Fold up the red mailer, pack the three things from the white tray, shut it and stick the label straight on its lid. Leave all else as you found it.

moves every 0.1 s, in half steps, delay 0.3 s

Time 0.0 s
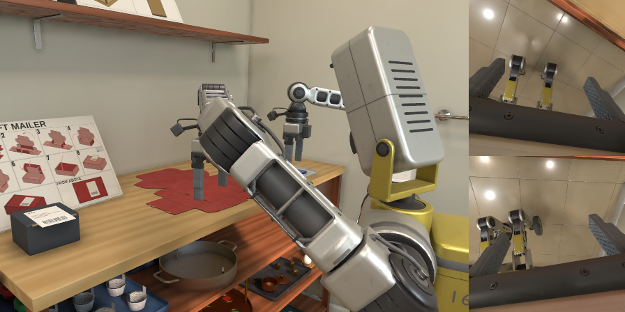C513 R546572522500600500541500591110e617531512 L487574453500600500541500591110e499531383

hold
R500496500 L500496500
R500488500e500488500 L500488500e500488500
R500474500e500474500 L500474500e500472500
R500462500e500462500 L500462500e500462500
R500454500e499456497 L500454500e502458501
R500450500e499456497 L500450500e502458501
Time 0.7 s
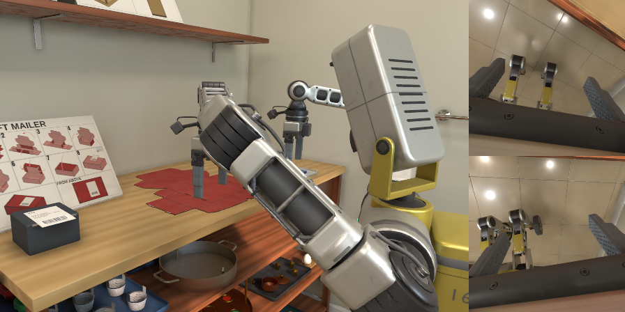C513 R546570522500600500541500591110e617530512 L487572453500600500541500591110e499530383

R500456500e500458500 L500454500e500458500
R500458500e500458500 L500458500e500458500
R500458500e500458500 L500458500e500458500
R500456500e500458500 L500458500e500458500
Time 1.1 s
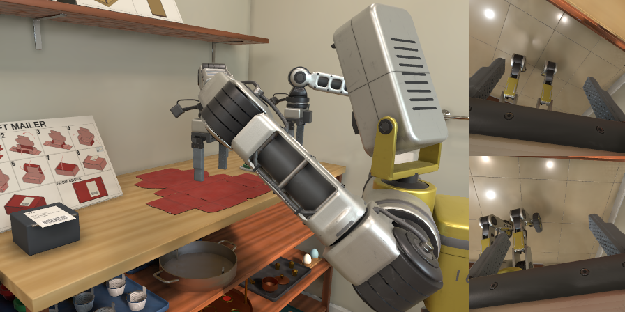C513 R546560522500600500541500591110e617521512 L487562453500600500541500591110e499521383

R500458500e500458500 L500458500e500458500
R500460500e500460500 L500460500e500458500
R500462500e500460500 L500460500e500460500
R500462500e500460500 L500462500e500460500
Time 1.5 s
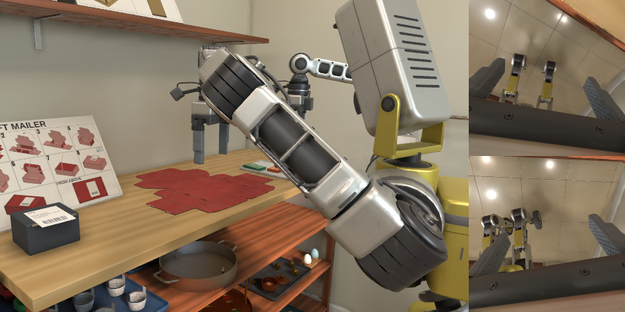C513 R546551522500600500541500591110e617511512 L487553453500600500541500591110e499512383

R500462500e500460500 L500462500e500460500
R500460500e500460500 L500460500e500460500
R500460500e500460500 L500460500e500460500
R500462500e499462502 L500464500e498462499
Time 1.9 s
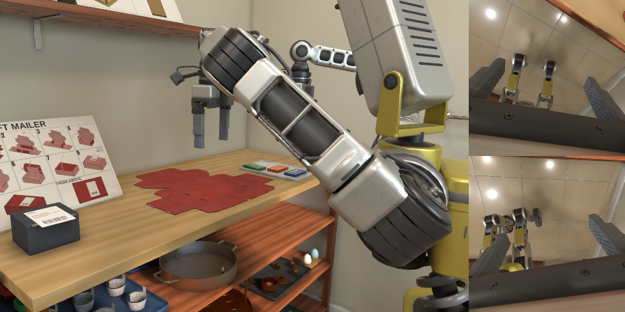C513 R546542522500600500541500591110e617503512 L487544453500600500541500591110e499503383

R500472500e501466504 L500472500e496464499
R500486500e501478503 L500484500e496476499
L500496500
hold
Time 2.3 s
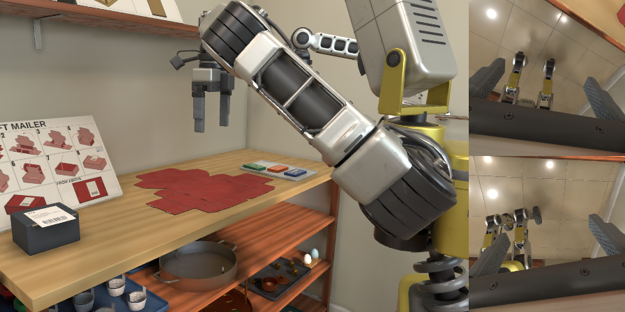C513 R546534522500600500541500591110e617494512 L487536453500600500541500591110e499495383

hold
hold
hold
B500500498
B500500491
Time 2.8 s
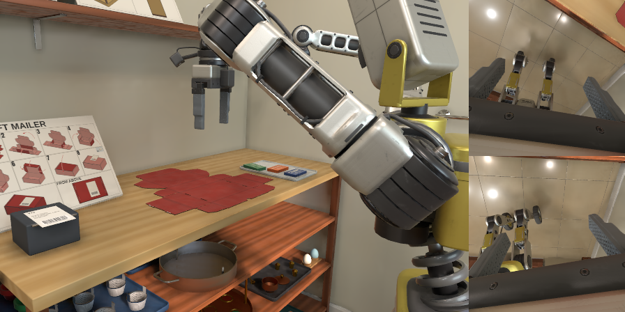C513 R546533522500600500541500591110e617491512 L487535453500600500541500591110e499492383

B500500481
B500500470
R502500501 L501500503 B500500461
B500500452
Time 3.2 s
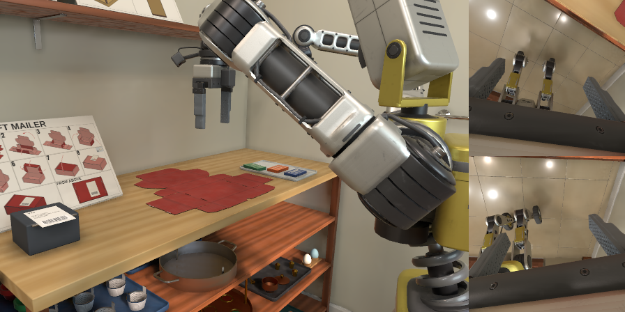C513 R548533522500600500543500591110e618491512 L488535455500600500543500590110e498492384

R502500501 B500500444
B500500437
R502500501 B500500432
B500500427
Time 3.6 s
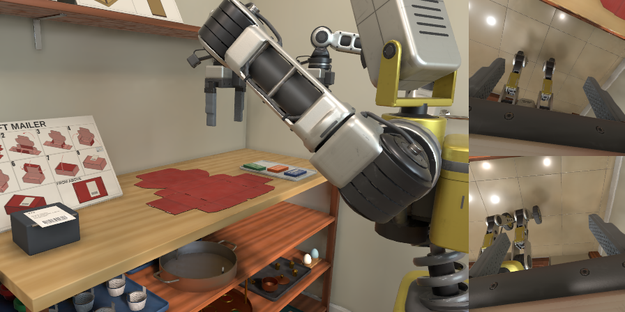C513 R564533526500600500554500584110e630491508 L496535467500600500554500584110e497492394

B500500423
L502498501 B500500421
B500500420
B500500420
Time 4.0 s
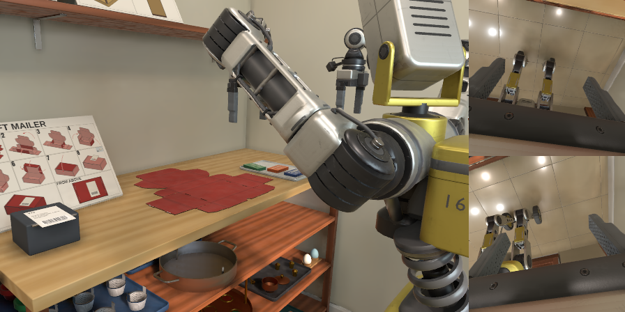C513 R591533528500600500570500571110e651492496 L511535484500600500570500571110e497492412

L500500500 B500500421
B500500425
B500500429
B500500434
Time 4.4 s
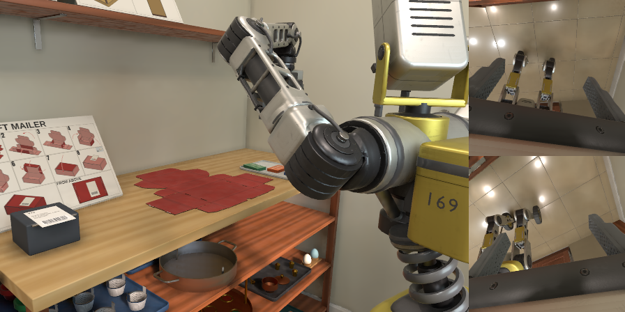C513 R622533523500600500585500552110e672492478 L534535500500600500585500552110e503492433

L498500499 B500500441
B500500449
B500500457
B500500465
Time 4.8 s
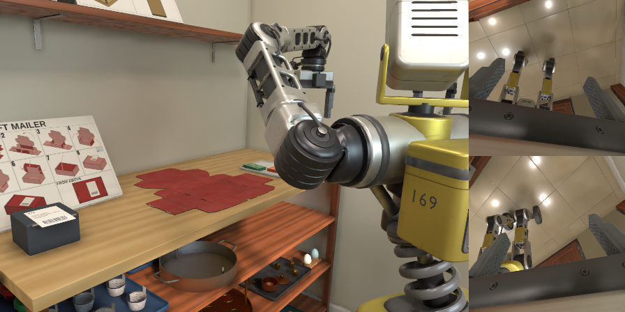C513 R646533512500600500594500533110e686492457 L556535508500600500594500533110e511492450

B500500475
L498500499 B500500486
R497498501 B501500495
B508500500
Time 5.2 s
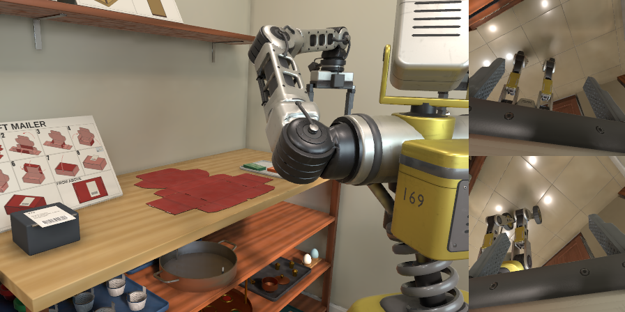C513 R659533504500600500598500521110e693492443 L569535511500600500598500521110e519492460

R497500501 L497500501 B519500501
B531500500
B541500500
B550500500
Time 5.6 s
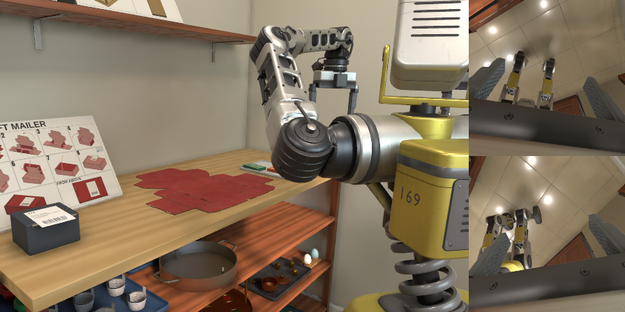C513 R660533505500600500598500520110e694491441 L570534513500600500598500520110e520492462

B557500500
B562500500
B565500500
B566500500
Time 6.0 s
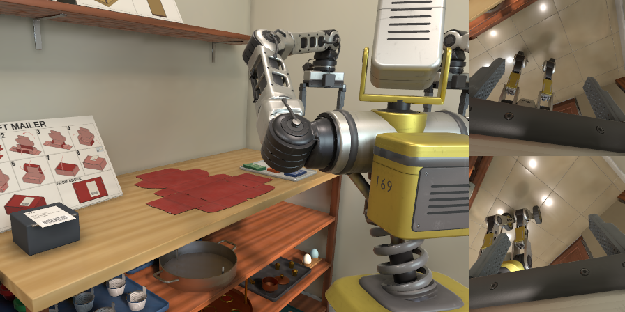C513 R656533523500600500598500520110e690491458 L566534532500600500598500520110e516492479

B564500501
B559500501
B553500500
B546500500
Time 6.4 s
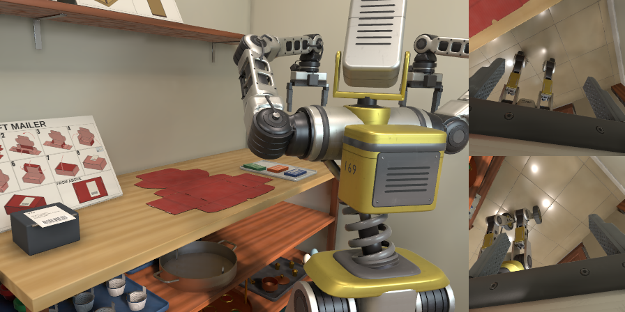C513 R650533552500600500598500520110e685491485 L560535560500600500598500520110e510492506

B537500500
B526500500
B514500500
B504500503
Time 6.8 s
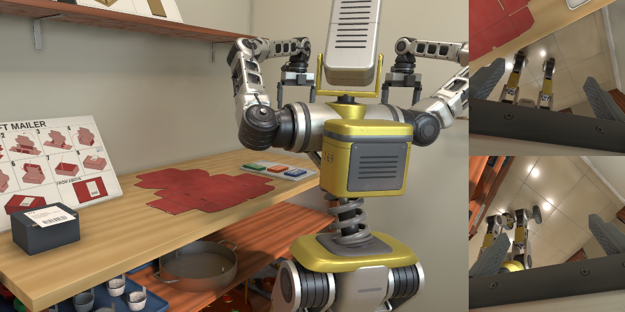C513 R646533574500600500598500520110e680491509 L555535582500600500598500520110e506492529

B499500511
B499500523
B500500535
R497502503 B501500547
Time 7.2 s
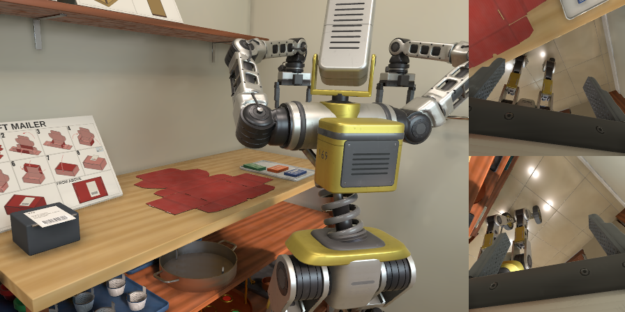C513 R644533579500600500598500521110e678491517 L554535587500600500598500520110e504492537

L498500499 B501500557
B500500565
L498500499 B500500570
R500498500 B500500574
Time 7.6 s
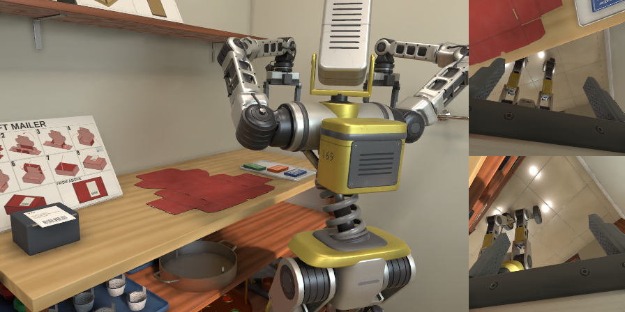C513 R632533587500600500595500532110e674491527 L541535584500600500595500532110e499492529

B500500576
B500500576
R498500499 B500500573
B500500568
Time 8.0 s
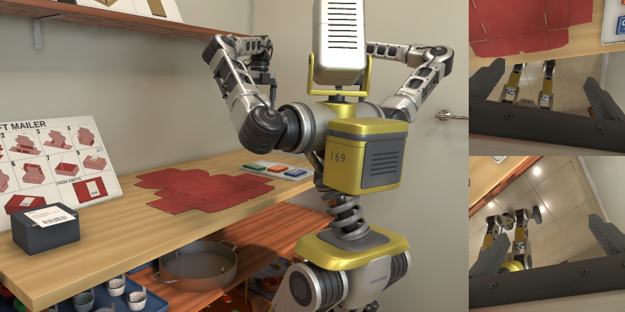C513 R606533598500600500586500552110e661491547 L518535575500600500586500551110e489492513

B500500560
R502500501 B500500552
B500500541
B500500530
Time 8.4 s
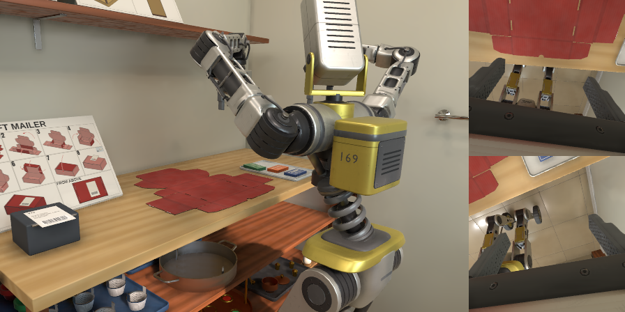C513 R579533603500600500573500569110e643491566 L499535562500600500573500569110e483492494

R502500501 L502500501 B500500517
R504500499 L503500503
hold
hold
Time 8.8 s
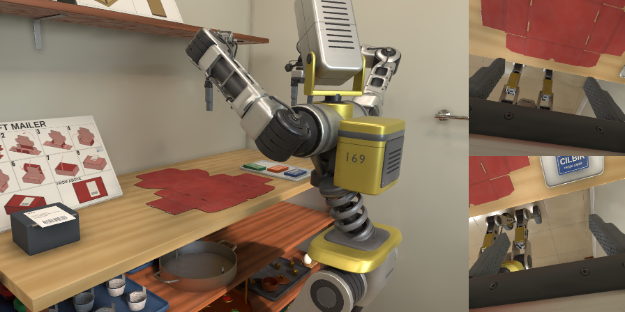C513 R565533603500600500564500577110e631491574 L489535553500600500564500576110e481492483

L498500499
hold
hold
hold
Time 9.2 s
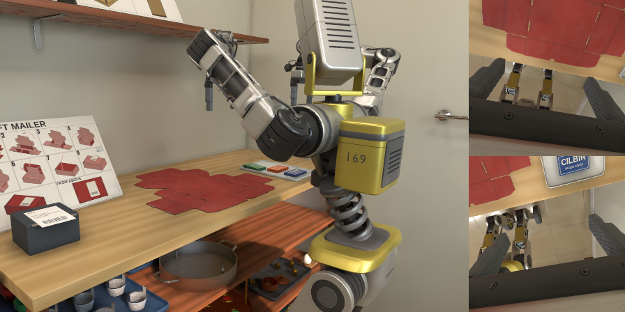C513 R565533603500600500564500577110e630491575 L490535553500600500564500577110e482492483

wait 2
R502498501499502504500
R503496503500502506500
R507496504499502510500
R507494504498502512500
R507492504498504514500
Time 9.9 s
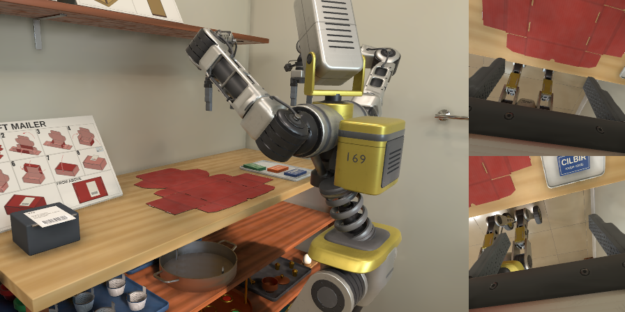C513 R565533603499600500564501576110e631492575 L489535553500600500564500577110e481492482

R507492504497504516500
R506492506496504520500e527528500
R506490506495504522500
R505490506497504524500
